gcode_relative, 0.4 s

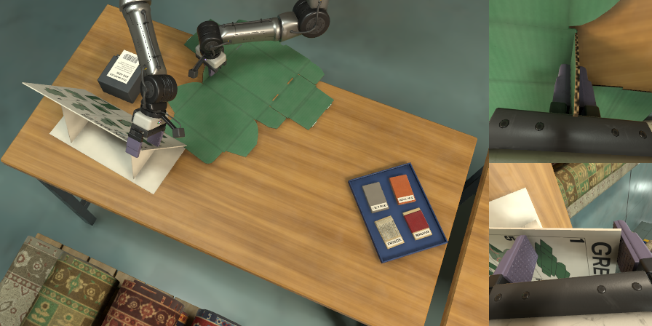R 779 -41 224, 68 -7 -73, 72 -10 68, 94. L 366 -38 27, 4 -2 -100, -35 -94 1, 6. Base. Camera 1195 454 1449, -36 -16 -92, -39 92 -1

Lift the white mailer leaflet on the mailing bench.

T2 G91 G1 X-0.7 Y14.7 Z-0.9 A0.0 B0.2 C-2.8 S0.0
